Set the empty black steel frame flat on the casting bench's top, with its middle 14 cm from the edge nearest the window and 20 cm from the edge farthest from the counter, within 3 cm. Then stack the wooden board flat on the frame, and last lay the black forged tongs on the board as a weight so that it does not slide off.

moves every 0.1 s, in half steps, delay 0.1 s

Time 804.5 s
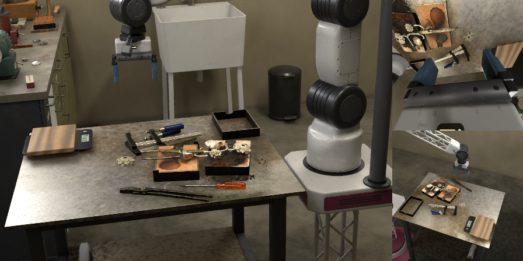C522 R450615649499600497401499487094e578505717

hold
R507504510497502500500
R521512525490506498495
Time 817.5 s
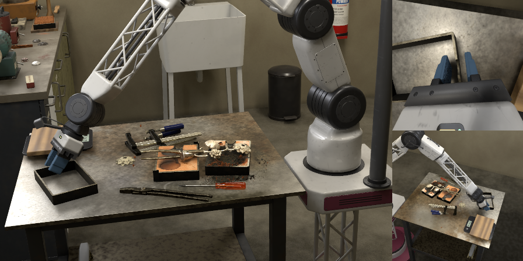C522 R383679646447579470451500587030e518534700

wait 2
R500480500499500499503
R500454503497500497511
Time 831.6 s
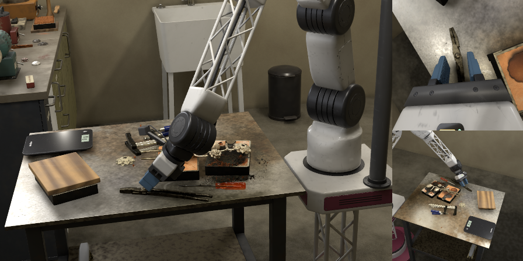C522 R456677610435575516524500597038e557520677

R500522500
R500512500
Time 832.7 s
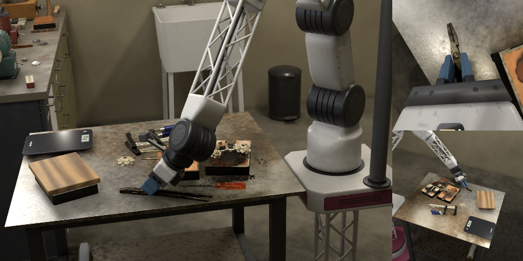C522 R456680610435575516524500597017e555522675

hold
R500480500
R500456500
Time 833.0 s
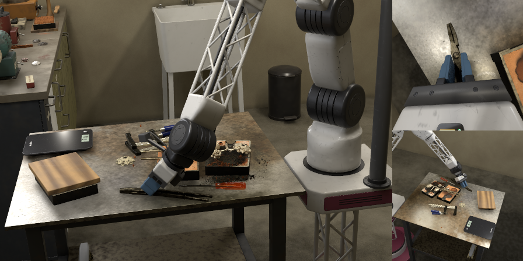C522 R456680610435575516524500597017e555522675

R496432501
R491422503
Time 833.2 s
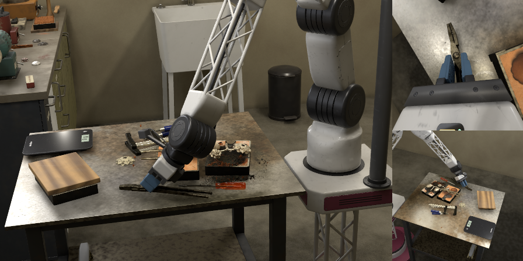C522 R456674610435575516524500597017e559518679

R490434501
R493456501
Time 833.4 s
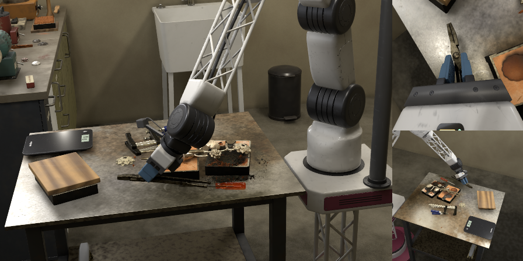C522 R454666610435575516524500597017e562516683

R496480501
hold
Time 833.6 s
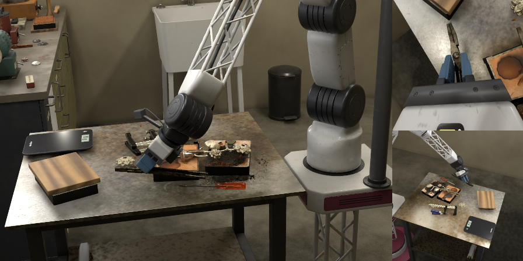C522 R454662611435575516524500597017e563515684

R500498500
hold
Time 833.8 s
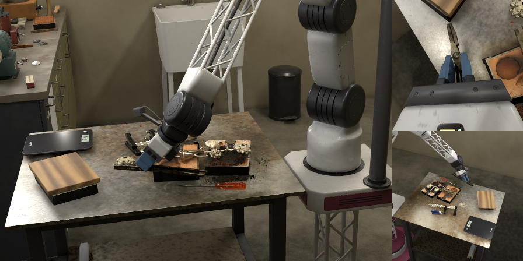C522 R454662611435575516524500597017e563515684

R497498500
R481498507500502500500
R460498513
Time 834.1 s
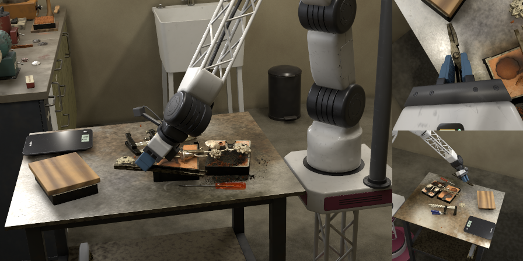C522 R453662611435575516524500597017e562515684

R433498522500504500500
R412500529500504500500
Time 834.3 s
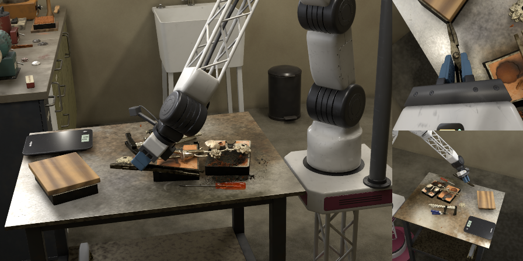C522 R447662612435575517525500597017e558516684

R400498531500504500500
R397498531500506500500
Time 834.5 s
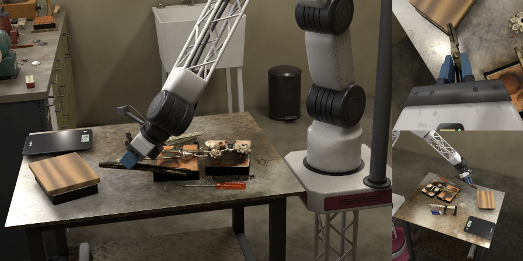C522 R437662616436575518527500596017e553518684

R396496533500506500500
R394496534500504500500
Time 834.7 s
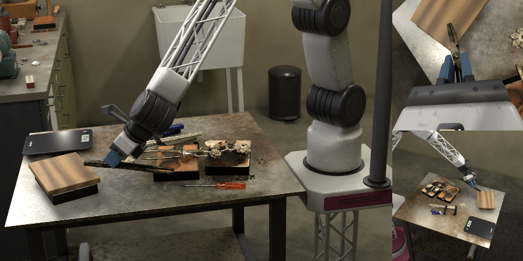C522 R426662619437575519529500596017e546521683

R394496534500504500500
R396500533500504500500
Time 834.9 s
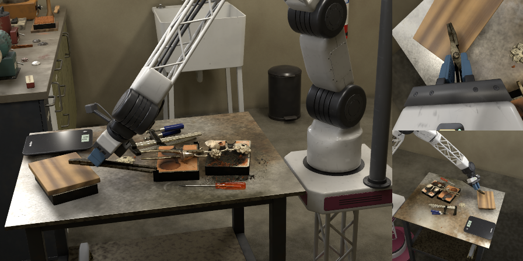C522 R415662623437575520530500595017e540523684

R397502531500504500500
R402504530499504501500
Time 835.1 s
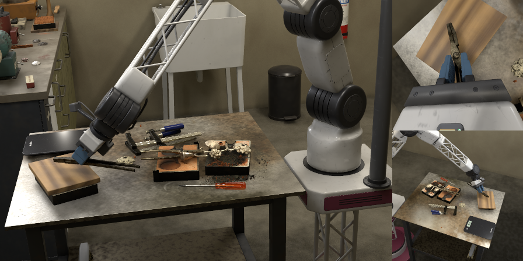C522 R406662626437575521532500595017e537525684

R423516524499504501500
R449524516500504500500
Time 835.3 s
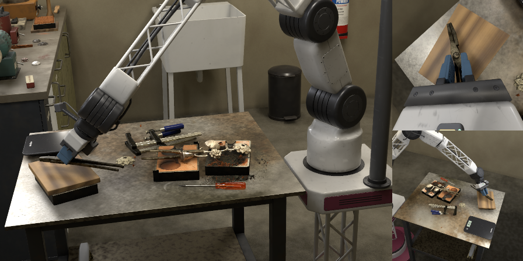C522 R393663630438575522534500594017e528530683

R476526509
R491520503
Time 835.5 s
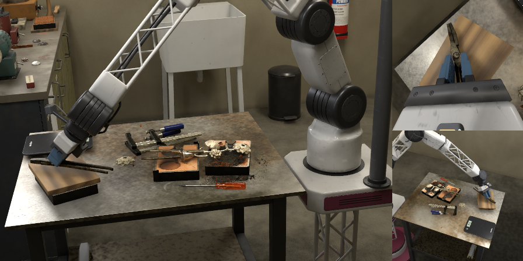C522 R390665631438575523535500594017e526531683

hold
R501502499
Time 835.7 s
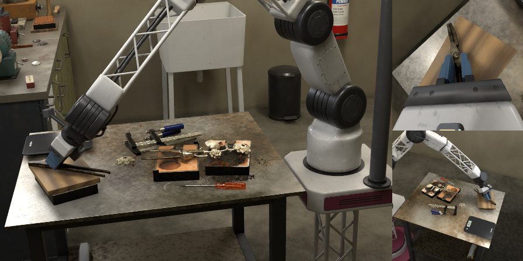C522 R388668632438575523535500594017e524533682

hold
hold
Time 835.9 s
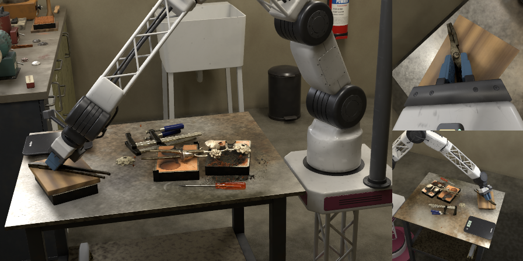C522 R388669631438575523535500594017e524533682

R501500499500500500527
hold
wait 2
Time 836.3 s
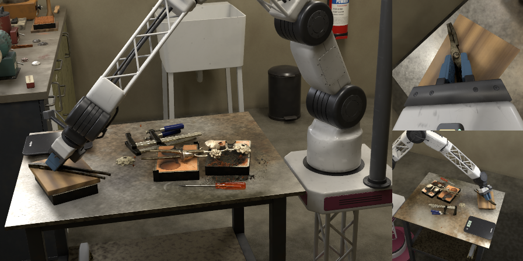C522 R388669631438575523535500594017e524533682

hold
hold
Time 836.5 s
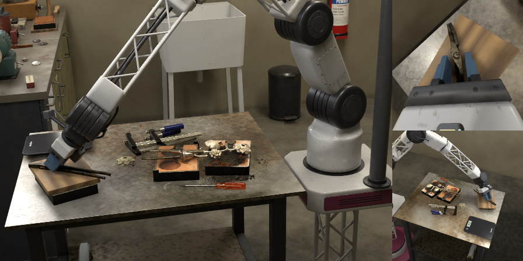C522 R389668631438575523535500594044e524532682

hold
hold
R500492500500500500505
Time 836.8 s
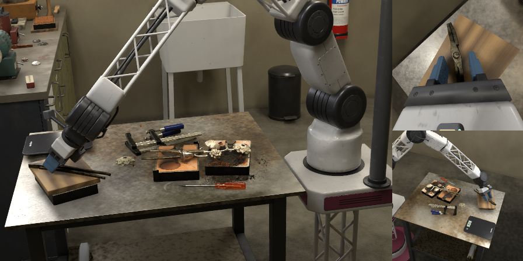C522 R389668631438575523535500594044e524533682

R503476500
R509454497500500500512
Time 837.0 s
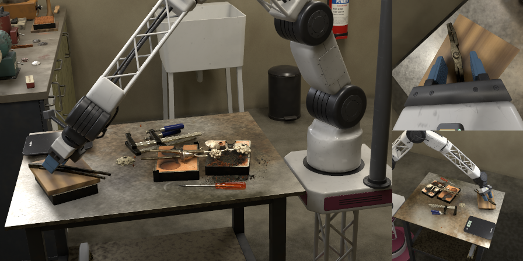C522 R389668631438575523535500594049e524532682

R516438493
R521426491500500500517
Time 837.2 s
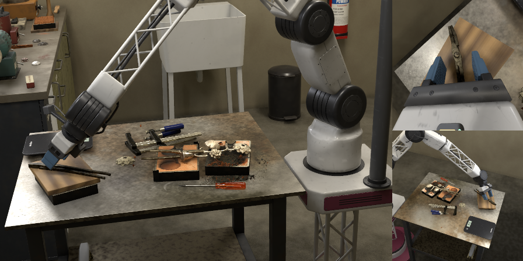C522 R390662631438575523535500594061e529529684

R530418488
R533420488500500500515
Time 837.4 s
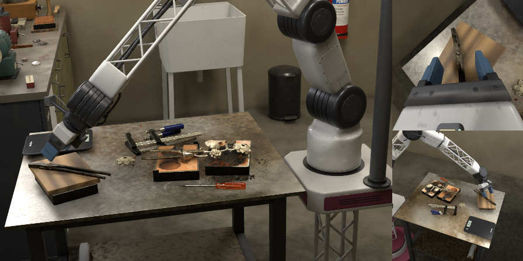C522 R392653630438575523535500594078e534525686

R531430489
R524448491500500500504
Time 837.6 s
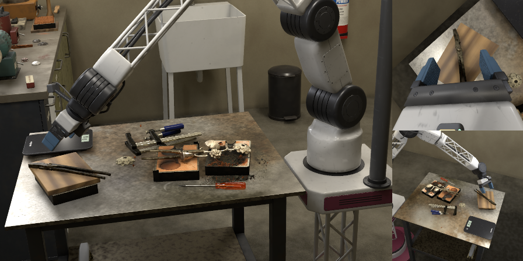C522 R396645629438575523535500594090e539522688

R519464493
R510480496
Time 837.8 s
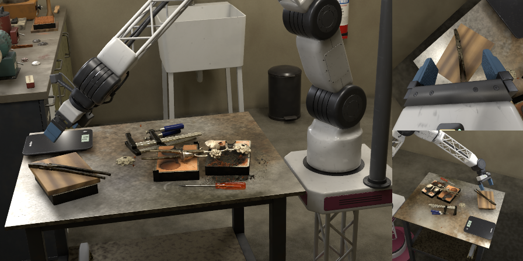C522 R399640628438575523535500594094e542520689

hold
hold
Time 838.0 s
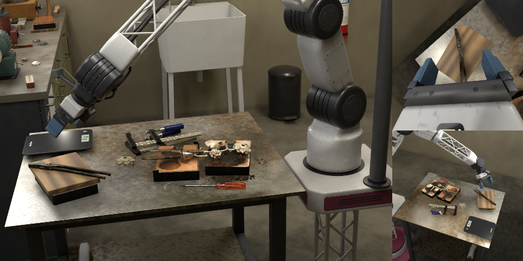C522 R399638627438575523535500594094e542519689

hold
hold
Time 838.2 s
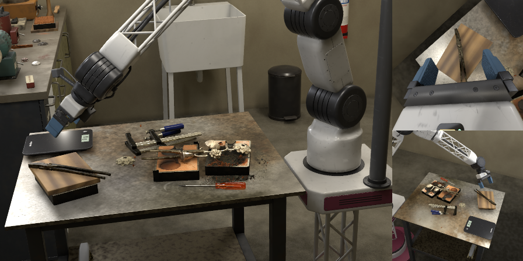C522 R399638627438575523535500594094e542519689

hold
hold
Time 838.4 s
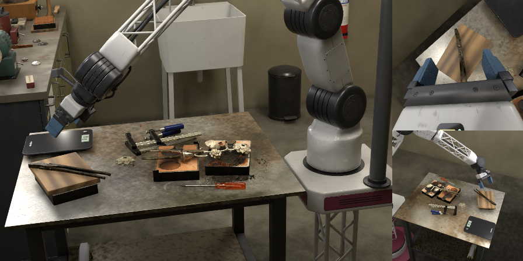C522 R399638627438575523535500594094e542520689

hold
hold
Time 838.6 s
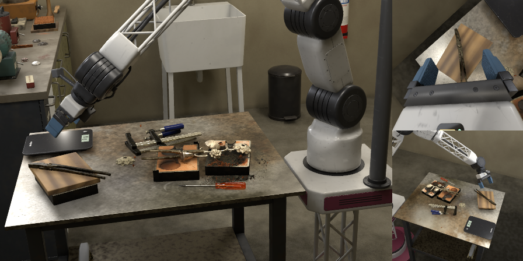C522 R399638627438575523535500594094e542520689

hold
